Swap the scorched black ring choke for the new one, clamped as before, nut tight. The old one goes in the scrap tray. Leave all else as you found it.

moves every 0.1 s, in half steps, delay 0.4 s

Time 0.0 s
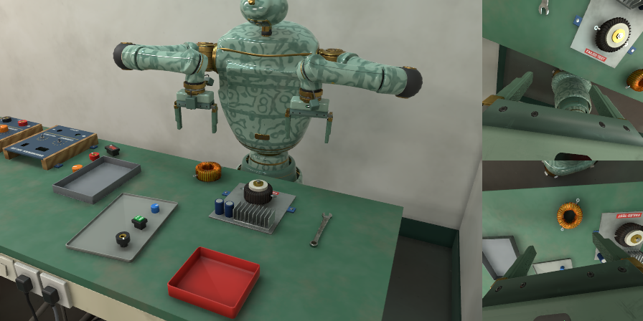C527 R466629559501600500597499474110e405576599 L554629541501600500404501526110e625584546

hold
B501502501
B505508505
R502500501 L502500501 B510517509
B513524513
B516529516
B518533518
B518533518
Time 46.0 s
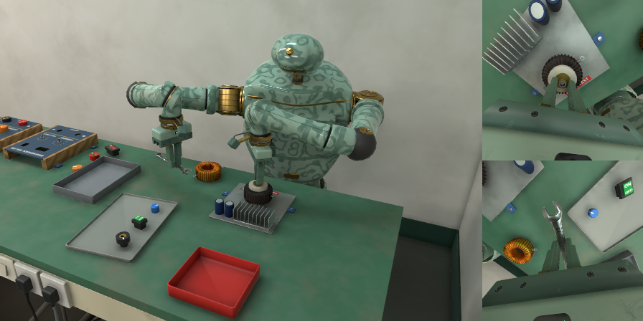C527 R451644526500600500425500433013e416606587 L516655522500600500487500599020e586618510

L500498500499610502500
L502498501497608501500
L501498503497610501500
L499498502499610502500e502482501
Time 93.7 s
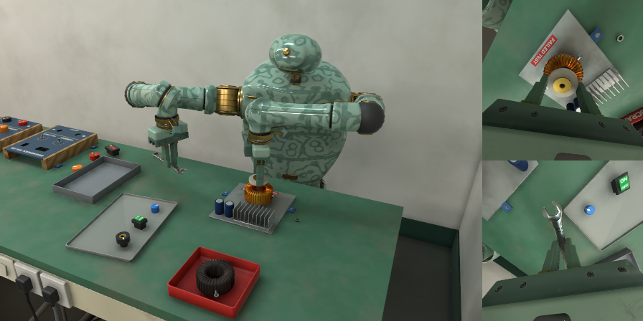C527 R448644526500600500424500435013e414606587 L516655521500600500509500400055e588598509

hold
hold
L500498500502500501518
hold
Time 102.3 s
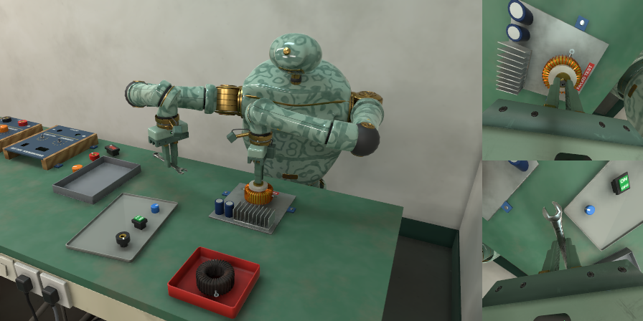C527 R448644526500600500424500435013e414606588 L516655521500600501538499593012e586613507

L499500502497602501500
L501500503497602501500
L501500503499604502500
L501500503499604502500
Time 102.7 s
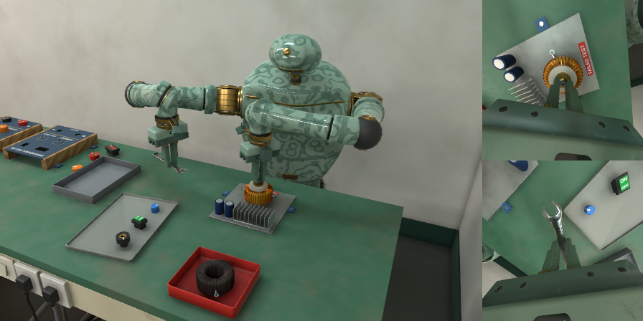C527 R448644526500600500424500435013e414606587 L516655521500600501593500538012e587608507

L501500503499604502500
L503500504498602499500
L503500504498604499500
L503500504500604500500
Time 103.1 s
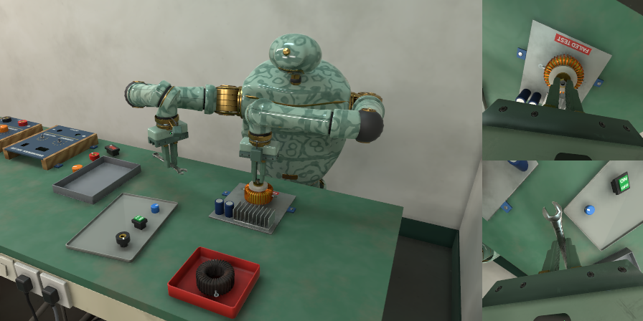C527 R448644526500600500424500435013e414606587 L516655521500600500592500461012e588603508

L504500502500602500500
L504500502498604499500e501490503
L504500502497602501500
L504500502497602501500
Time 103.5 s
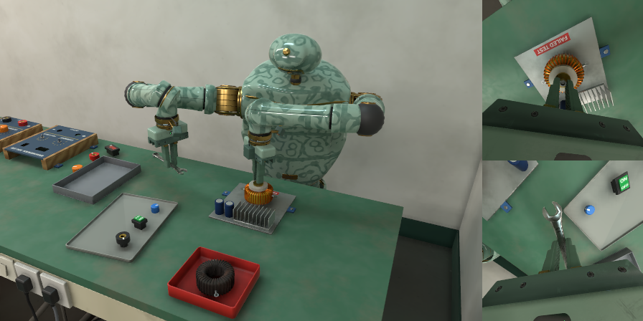C527 R448644526500600500424500435013e414606588 L516655521500600500537500407012e588598509

L504500502498602499500
L504500502498602499500
L502500501498604499500
L502500501498604499500
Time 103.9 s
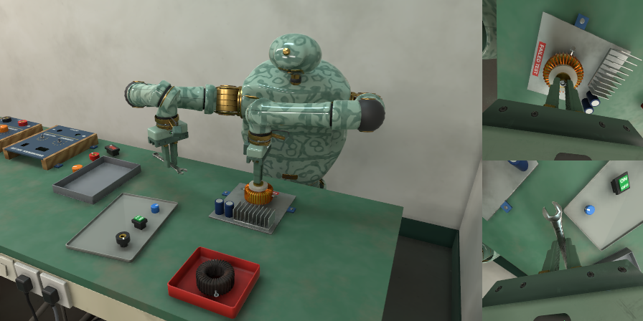C527 R448644526500600500424500435013e414606588 L516655521499600500451499413012e588595510

L502500501498602499500
L502500501497602501500
L500500500497602501500
L500500500498604499500
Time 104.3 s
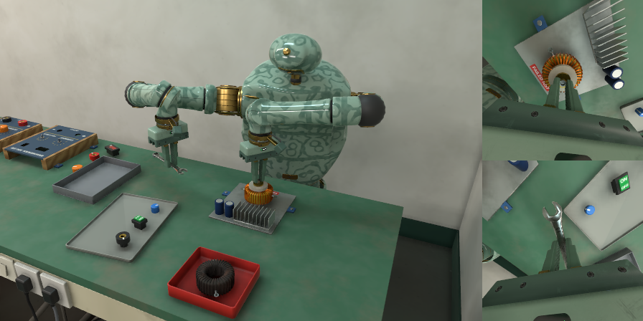C527 R448644526500600500424500435013e414606587 L516655521500600500407500464012e588593510

L500500500500596500500
L500498500499560502500
hold
hold
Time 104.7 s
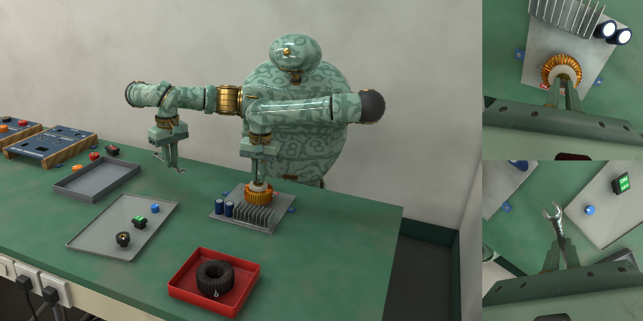C527 R448644526500600500424500435013e414606587 L516655521500600500409500541012e588590511

L499498502500500500500
hold
hold
L499498502500500500510
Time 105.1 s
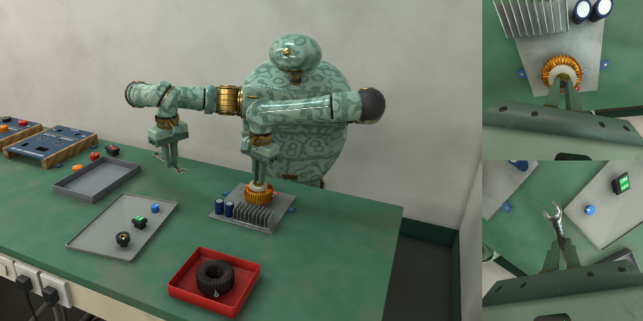C527 R448644526500600500424500435013e414606587 L516655521500600500429500571012e588589512

L499498502500500500508
hold
L500500500
L500500500499492502500
L502500501500454500500
L502498501501416498500e500512496
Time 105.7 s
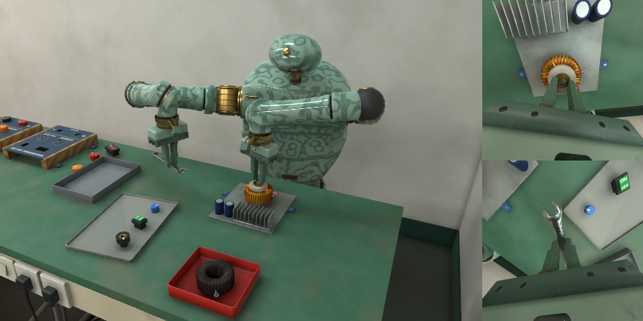C527 R448644526500600500424500435013e414606588 L516655521500600500429500571020e588589512

L499498502500398500500
L501500503502396501500
L502498501502394501500
L500498500501396498500
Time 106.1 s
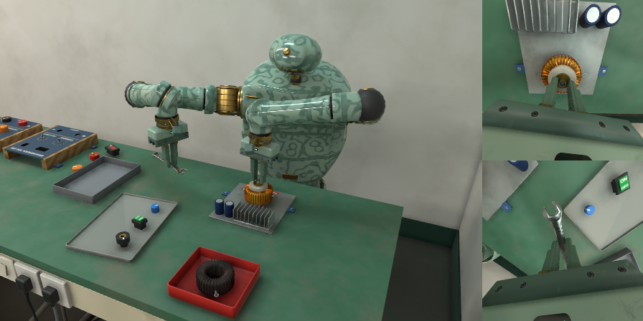C527 R448644526500600500424500435013e414606588 L516655521500600500414500552020e588589512

L500500500501394498500
L501500503502394501500
L501500503502394501500
L502498501500396500500
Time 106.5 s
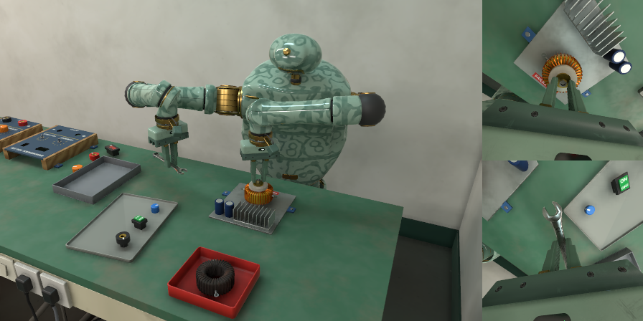C527 R448644526500600500424500435013e414606587 L516655521500600500403500475020e588592511

L502498501501396498500e500516496
L502500501501394498500
L500500500500394500500
L500500500500396500500
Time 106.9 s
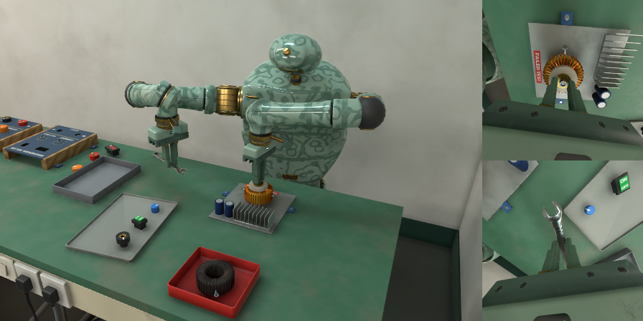C527 R448644526500600500424500435013e414606587 L516655521500600500460500408020e588595510

L502498501502396501500
L502498501502394501500
L502500501501394498500e497520496
L499498502501394498500
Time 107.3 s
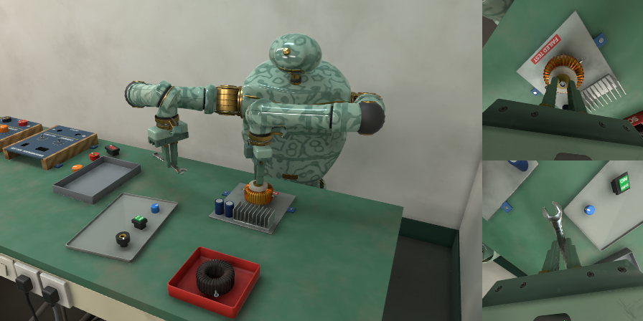C527 R448644526500600500424500435013e414606588 L516655521500600500538500408020e588598509

L499498502501396498500
L502500501501396498500
L502500501500396500500e500528496
L502498501500394500500
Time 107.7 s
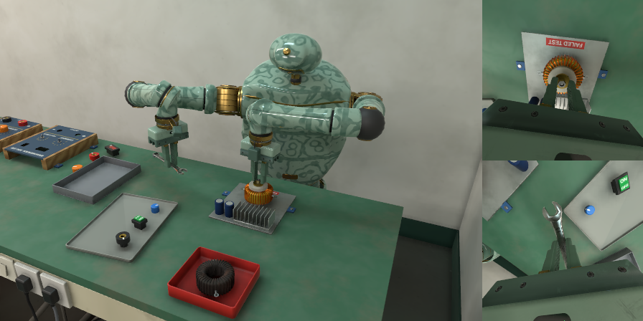C527 R448644526500600500424500435013e414606588 L516655521500600500589500455020e588601508

L502500501503394499500
L501500503503396499500
L501500503501396498500
L502500501501402498500
